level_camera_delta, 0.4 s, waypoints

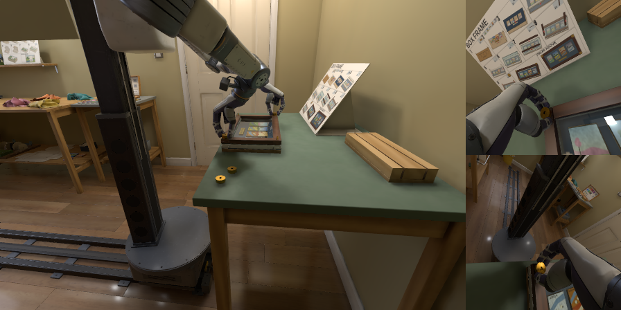R -32 216 682, 0 100 -1, -76 1 65, 18, tips 15 29 124, 25 62 125, 7 63 126, -10 41 58, -22 41 53. L 192 217 994, 0 100 2, -99 0 -12, 18, tips 15 -30 124, 24 -62 125, 6 -64 125, -10 -41 58, -21 -41 53. Base. Camera 1078, -1 40 92, 100 3 0

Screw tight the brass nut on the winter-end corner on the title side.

R501499500501536500485t502514496i498493498m499491497r499502498l500501499 L500500500499588501485t502481494i498510497m500508497r499499499l500499498 B500500500
